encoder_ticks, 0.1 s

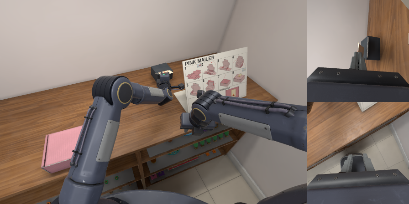R joints -31 11 -7 123 -33 45 45, 384 -126 158, 26 0 -97, 0 -100 0, 30. L joints -21 67 0 73 31 -43 -124, 759 -23 142, 98 -6 -18, -18 -9 -98, 0. Torso joints 552. Base. Camera 52 4 684, 67 5 -74, 7 -100 0
1694,2174,1970,3442,1673,2561,2560,30,1810,2813,2051,2878,2404,1557,632,0,552,0,0,2048

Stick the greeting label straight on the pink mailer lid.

1694,2175,1970,3442,1673,2561,2560,30,1809,2782,2048,2909,2407,1559,632,0,552,0,0,2048
